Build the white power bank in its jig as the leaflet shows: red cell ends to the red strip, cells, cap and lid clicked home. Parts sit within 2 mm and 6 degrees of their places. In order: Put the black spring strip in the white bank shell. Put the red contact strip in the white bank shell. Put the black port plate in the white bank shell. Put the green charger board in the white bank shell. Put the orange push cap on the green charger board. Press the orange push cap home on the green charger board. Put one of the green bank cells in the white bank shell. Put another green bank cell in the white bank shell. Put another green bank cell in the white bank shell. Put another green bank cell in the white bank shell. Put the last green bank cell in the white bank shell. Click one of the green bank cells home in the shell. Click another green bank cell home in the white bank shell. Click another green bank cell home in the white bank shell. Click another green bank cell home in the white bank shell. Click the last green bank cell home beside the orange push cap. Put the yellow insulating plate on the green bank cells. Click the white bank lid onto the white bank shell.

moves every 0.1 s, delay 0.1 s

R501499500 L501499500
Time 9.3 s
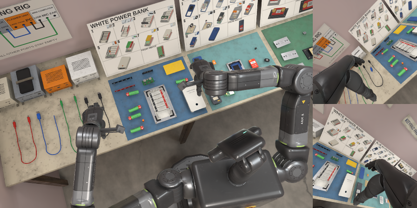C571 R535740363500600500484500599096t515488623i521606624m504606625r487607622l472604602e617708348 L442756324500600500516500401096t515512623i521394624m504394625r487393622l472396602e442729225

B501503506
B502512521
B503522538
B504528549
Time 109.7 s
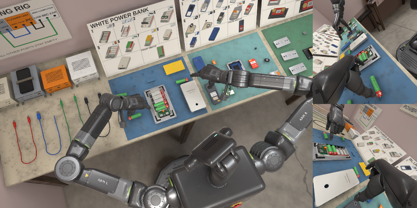C571 R548793385477597513416474548060t515496625i515598626m506544574r490540566l479539560e655739348 L472805349500600500406501465060t515505625i515402626m506457574r490459565l479461559e416751274

L487504493
L495501497
hold
hold
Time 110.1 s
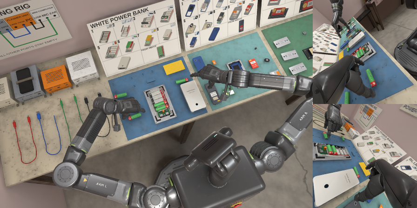C571 R548793385478597513416474548060t515496625i515598626m506544574r490540566l479539560e655739348 L468807348500600500406500465060t515505625i515402626m506457574r490460566l479461560e415752271

hold
L500499499500499500500
L500500499t500496500i500504500
L500502500500499501500
L501507500500499501500t500496500i500504500e500499501
L501512500t500496500i500503500e500501501
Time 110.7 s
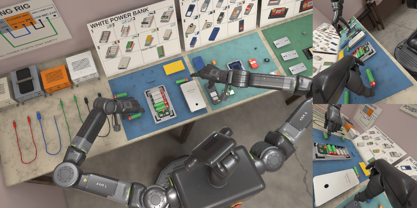C571 R548793385478597513416474548060t515496625i515598626m506544574r490540566l479539560e655739348 L468807348500600500407500464055t515501625i515406626m506457574r490460566l479461560e415752271

L500513499500499500500t500496500i500503500e500503501
L500510499t500499500i500501500
L500505499t500497500i500502500
L501501499t500492500i500508500m500500498r500500498l500499498
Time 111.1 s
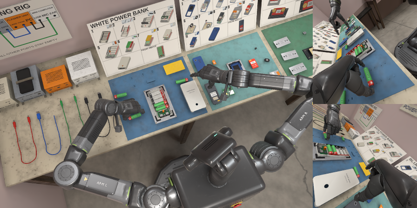C571 R548793385478597513416474548060t515496625i515598626m506544574r490540566l479539560e655739348 L468812348500600500407499463050t515498625i515408626m506457574r490460566l479461560e415753272

Lt500498500i500501500m500499500r499500500l500499500
Lt500502500i500498500m500500501r500500501l500500501
Lt500505500r500500501l500500501
Lt500498500i500502500
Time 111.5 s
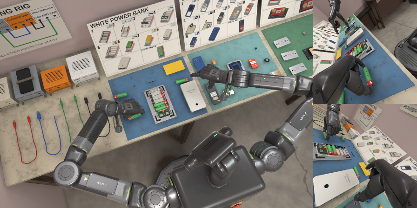C571 R548793385478597513416474548060t515496625i515598626m506544574r490540566l479539560e655739348 L468813348500600500407499463047t515496625i515410626m506456574r490460566l478461560e415753272

hold
Lt500497500
Lt500497500i500503500
Lt500497500i500503500
hold
Lt500502500i500503500
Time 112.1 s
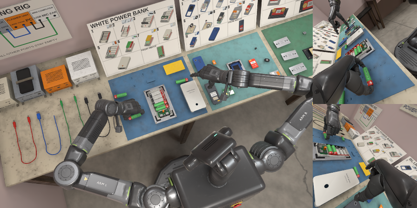C571 R548793385478597513416474548060t515496625i515598626m506544574r490540566l479539560e655739348 L468813348500600500407499463042t515493625i515415626m506457575r490460566l478461559e415753272

Lt500498500i500502500m500500499
Lt500492500i500507500m500500497r500500498l501500498
Lt501485499i501512499r500500497
Li501513499m500500497r500500497l501500497
L500497499t501485499i501514499m500500497r500500497
L500493499i500515499m500500497r500500497l501500498
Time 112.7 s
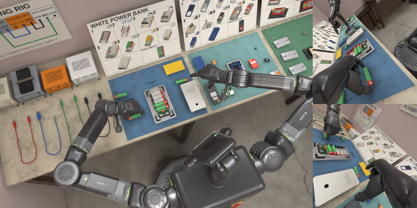C571 R548793385478597513416474548060t515496625i515598626m506544574r490540566l479539560e655739348 L468812348500600500407499463039t515490625i516416626m506457570r490460562l479460556e415753272

L500485500500499500500m500500497r500500497l500500498
L501479500500498500500m500500497r500500497l500500498
L503476501500493500500
L505477502500487500500t500485499i502514499m500500497r500499497l500499498
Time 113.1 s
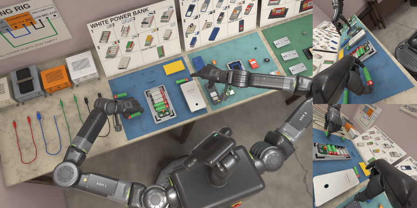C571 R548793385478597513416474548060t515496625i515598626m506544574r490540566l479539560e655739348 L468806348500600500409499459039t515491625i514416626m507457567r490460560l479460554e415750271

L507484504500479500500
L510491506500472500500e499489493
L512496507501467500500m500499498r500499498l500499498e501487497
L513498507501464500500e503485502
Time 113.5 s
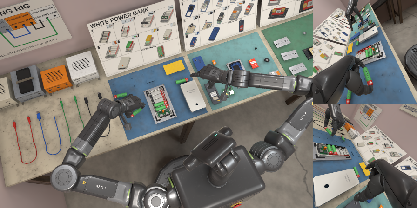C571 R548793385478597513416474548060t515496625i515598626m506544574r490540566l479539560e655739348 L472802350499600499429499430039t515490625i515416626m507456565r490459557l478459552e415746268

L513499507500463500500
L513499507500463500500m500499499r499498499
L513499508500463500500
L512498508501462500500
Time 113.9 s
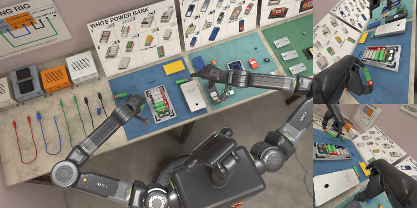C571 R548793385478597513416474548060t515496625i515598626m506544574r490540566l479539560e655738348 L477802354500600499472499404040t515490625i516416626m506455563r490457556l478459551e417742273

L513498508501462500500
L513498508501461500500e517492540
L513498509501461500500e523489545
L513499508500462500500e527491546
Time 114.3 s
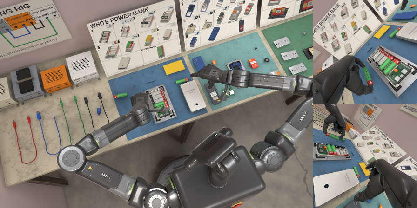C571 R548793385478597513416474548060t515496625i515598626m506544574r490540566l479539560e655739348 L482801357500600500525500403040t515490625i516416626m506455563r490457556l478459551e423739288

L513499508500462500500e533491547
L513499507500462501500
L512499507500462501500
L513499508500462500500
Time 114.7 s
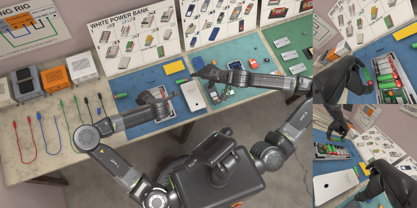C571 R549793385478597513416474548060t515496625i515598626m506544574r490540566l479539560e655739348 L487801361500600500570500429040t515490625i516416626m506455563r490457556l478459551e437736306

L513499508500462500500e539495534
L513499507499462500500e543483529
L512498507500462500500e546476524
L512498507500463500500e542483520
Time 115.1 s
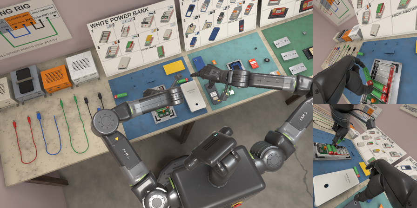C571 R549793385477597513416474548060t515496625i515598626m506544574r490540566l479539560e655738348 L493801364500600500597500475040t515490625i516416626m506455563r490457556l478459551e453731318

L511500507500464500500e537494518
L510502507500466500500e535498516
L508504506500471500500e529501513
L507505504500478500500
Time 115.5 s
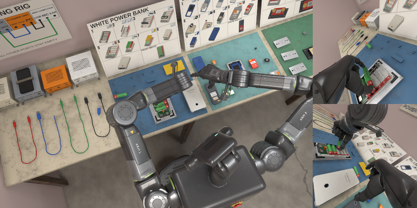C571 R549793385477597513416474548060t515496625i515598626m506544574r490540566l479539560e655739348 L497802368500600500598500522040t515490625i516416626m506455563r490457556l478459551e467729324

L504505501500487500500
L502503500500493500500
hold
Lt502485499
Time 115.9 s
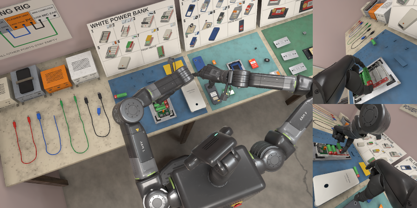C571 R549793385477597513416474548060t515496625i515598626m506544574r490540566l479539560e655739348 L498804368500600499594501535040t515490625i516416626m506455563r490457556l478459551e470732326

hold
L499499499501500500500
hold
hold
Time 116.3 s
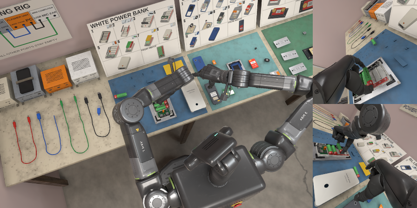C571 R549793385477597513416474548060t515496625i515598626m506544574r490540566l479539560e655739348 L498804368500600500594500535040t516490625i516416626m506455563r490457556l478459551e470732326

L499500500500500499500
L499502500501499498500
L499505499
L499506498
L499506499
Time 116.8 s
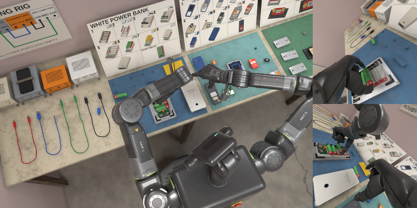C571 R549793385477597513416474548060t515496625i515598626m506544574r490540566l479539560e655739348 L498806368501600501593499536040t516490625i516416626m506455563r490457556l478459551e469733326

L499504499
hold
hold
L500500499t500489499i500511499
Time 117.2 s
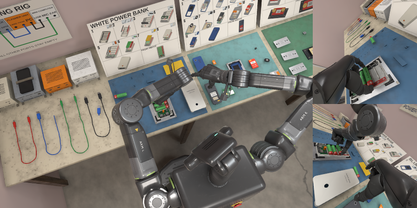C571 R549793385477597513416474548060t515496625i515598626m506544574r490540566l479539560e655739348 L498808368501600501593499536040t516490625i516416626m506455563r490457556l478459551e469734326

Lt500496500i500504500
Lt500501500i500499500
L499499499t500501500
L499496499t500502500i500498500
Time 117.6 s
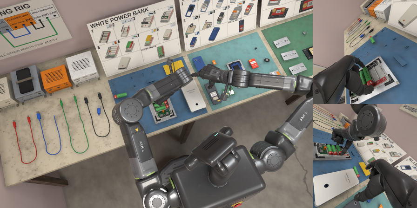C571 R549793385477597513416474548060t515496625i515598626m506544574r490540566l479539560e655739348 L498808369501600501593499536042t515492625i515415625m506455563r490457556l478459551e469734326

L499492499t500502500i500498500
L499489499500502500500t500506500i500494500m500501502r500501501l500501501
L497489499500505500500t500511500i500489500m500501505r500501502l501502503
L493493499500512500500i500490500m500502507r500502506l501502505
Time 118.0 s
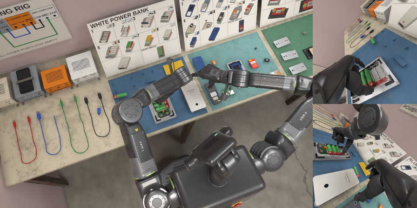C571 R549793385477597513416474548060t515496625i515598626m506544574r490540566l479539560e655739348 L498805369501600501594499534048t515496625i515410626m506455564r490458556l478459551e468732326

L489497500500519500500m500501507r500501504
L485499501500527500500t500502500m500500506r500503504e484490490
L482499501500532500500r500501505l500500502e478489486
L481498501500536500500m500500503e472489482
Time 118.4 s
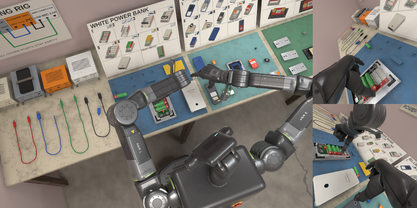C571 R549793385477597513416474548060t515496625i515598626m506544574r490540566l479539560e655738348 L493804369501600500600499505060t515504625i515402625m506457572r490460562l479461556e461728321

L481499501500537500500l500500502e468492479
L480499502500538500500e467492476
L480499502501538500500r500500501l501500502
L480499501501538500500
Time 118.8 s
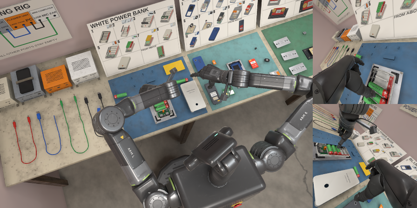C571 R549793385477597513416474548060t515496625i515598626m506544574r490540566l479539560e655738348 L485804370501600499589499454060t515504625i515402625m506457574r490460565l478461558e448725312

L481499501500538500500
L480499502500538500500e467502467
L480499502500538500500
L480498502501538500500
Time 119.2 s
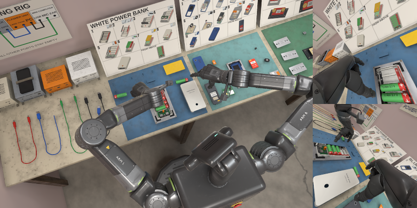C571 R548793385477597513416474548060t515496625i515598626m506544574r490540566l479539560e655738348 L478804372500600499552499415060t515504625i515402625m506457574r490460566l479461559e434726299

L480499501501538499500
L480499501500537499500
L481499501500536500500e485508477
L482499502501534500500e489508483
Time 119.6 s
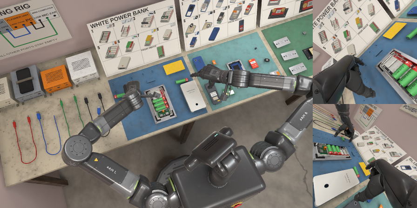C571 R548793385477597513416474548060t515496625i515598626m506544574r490540566l479539560e655739348 L470804372500600498502498400060t515504625i515402625m506457574r490460566l479461559e425731287

L483499503501532500500e489516488
L484498502501531500500e488530491
L483499501500532500500e489540495
L482499501500534500500e493541500
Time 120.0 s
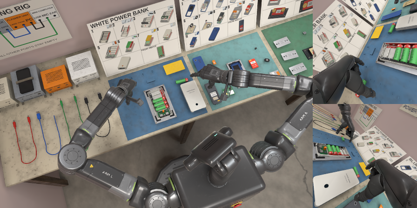C571 R548793385477597513416474548060t515496625i515598626m506544574r490540566l479539560e655739348 L462804374499600499454499411060t515504625i515402625m506457574r490460566l479461559e420741283

L482500501500536500500
L482500502501538499500
L482500502501538499500
L484501502501535499500
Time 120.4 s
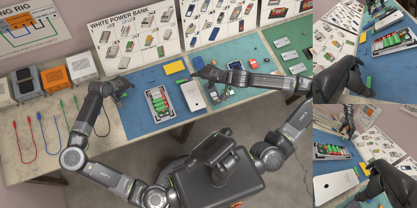C571 R548793385478597513416474548060t515496625i515598626m506544574r490540566l479539560e655739348 L455804375500600500420500439060t515504625i515402625m506457574r490460566l479461559e422752288

L487503501501529500500
L490505501500522500500
L493505500500513501500
L497503499500506501500
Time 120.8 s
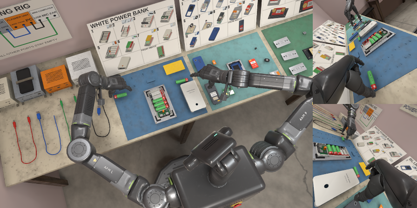C571 R548793385478597513416474548060t515496625i515598626m506544574r490540566l479539560e655739348 L450806375501600500404501473060t515504625i515402625m506457574r490460566l479461559e426755296

hold
L500499499
hold
hold
L500501500t500498500i500503500
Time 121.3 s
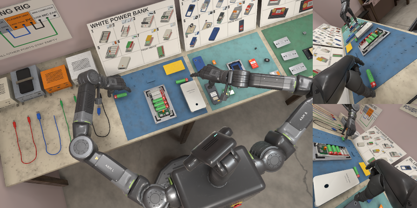C571 R548793385478597513416474548060t515496625i515598626m506544574r490540566l479539560e655739348 L450807375500600500403500475060t515504625i515402625m506457574r490460566l479461559e426755296

L499504500t500496500i500505500e501499502
L499510500
L500513500t500497500i500504500
L501512499t500497500
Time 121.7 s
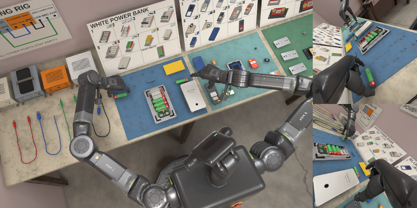C571 R548793385478597513416474548060t515496625i515598626m506544574r490540566l479539560e655739348 L449810376500600500403500475053t516500625i515407626m506457574r490460566l479461559e427756297

L500507499t500497500i500504500m500500499r500500499
L500503499t499500500i500501500m500499500r500499500
Lt500499500i500503500
Li500499500
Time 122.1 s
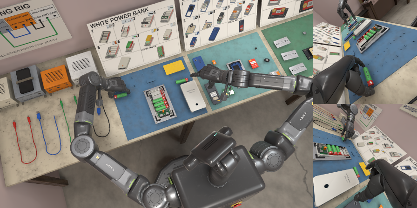C571 R548793385478597513416474548060t515496625i515598626m506544574r490540566l479539560e655739348 L449813376500600500403500475049t515498625i515411626m506456574r490459566l479461559e427757297

L500499499t500499500
Li500498500
Lt500497500i500504500
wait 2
Lt500497500i500504500
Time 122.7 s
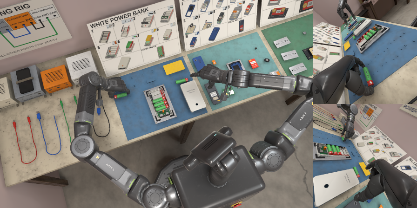C571 R548793385478597513416474548060t515496625i515598626m506544574r490540566l479539560e655739348 L449813376500600500403500475045t515495625i515414626m506456574r490459566l479461559e427757297

Li500504500
Lt500497500i500504500
Lt500497500i500499500
Lt500499500i500502500
Lt500494500i500508500m500501498r500500498l500500499
Lt500489500i501515499m500500497r500500497l500500497
L500497499t500487500i501515499m500500497
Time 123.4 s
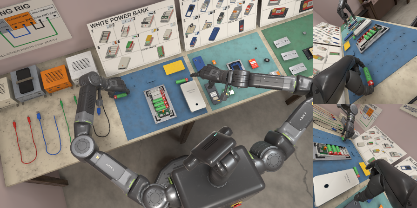C571 R548793385478597513416474548060t515496625i515598626m506544574r490540566l479539560e655739348 L449813376500600500403500475041t515493625i515417626m506456573r490459565l479461559e427757297

L500495499t500485499m500500497r500500497
L501489499m500500497r500500497l501499498
L501481499500499500500i501514499m500500497l501499498
L503476499500495500500i501514498m500500497r500500497l501499498
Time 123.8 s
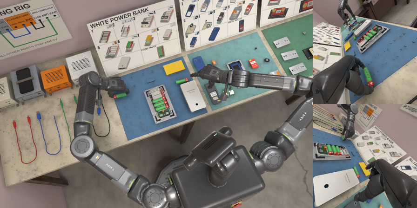C571 R548793385478597513416474548060t515496625i515598626m506544574r490540566l479539560e655739348 L449810376500600500403500475040t515492625i515418626m506456569r490459562l479460556e426756297

L506476499500489500500m500500497l500500498
L510481499500482500500e491487484
L513488498500474500500t501485499m500500497r500499497l500500498e489486480
L516494498500467500500
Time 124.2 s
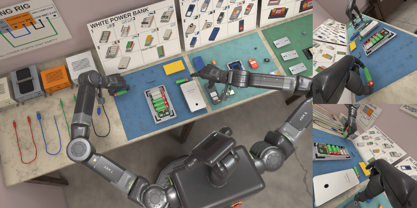C571 R548793385478597513416474548060t515496625i515598626m506544574r490540566l479539560e655739348 L452802376500600500409500458040t515492625i515418625m507456566r490460559l479460553e423751291

L518497498500463500500
L520499498500462500500m500499498r500499498l500499499
L519499498500464500500e498478490
L519499498501464499500e501477495
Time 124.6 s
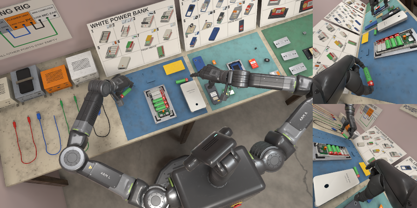C571 R548793385478597513416474548060t515496625i515598626m506544574r490540566l479539560e655738348 L459802375499600499441499419040t515492625i515418625m507455563r490458557l478459552e420744284

L518498498501465499500
L518499498500465499500e506488508
L518498499500464500500e508495515
L519499499500462500500e512495522
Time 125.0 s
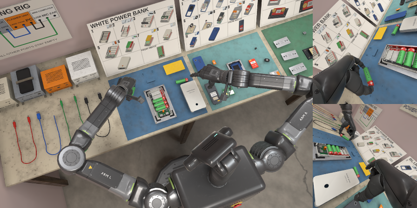C571 R548793385478597513416474548060t515496625i515598626m506544574r490540566l479539560e655738348 L467802375500600499486499401041t515492625i515418625m507455563r490458556l478459551e422739286

L520498499501461500500
L520497499501460500500
L520498499500460500500
L520499499500460500500e532493540
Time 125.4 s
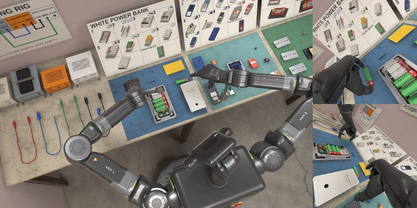C571 R548793385478597513416474548060t515496625i515598626m506544574r490540566l479539560e655738348 L475801374501600500545500411041t515492625i515418625m507455563r490458556l478459551e430736298

L519499499499460501500e536493540
L519499498499461501500e539494538
L520499498499461500500e541494535
L520499498500461500500e540497531
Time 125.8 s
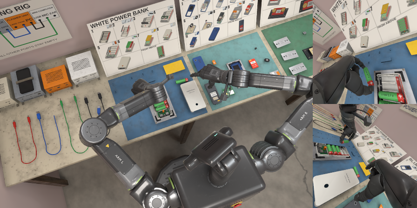C571 R548793385478597513416474548060t515496625i515598626m506544574r490540566l479539560e655738348 L482801374500600500581500441041t515492625i515418625m507455563r490458556l478459551e445733313

L519499498500461500500e539502528
L519499498500461500500
L518500497499462500500e537506522
L517502497499465500500e538496517
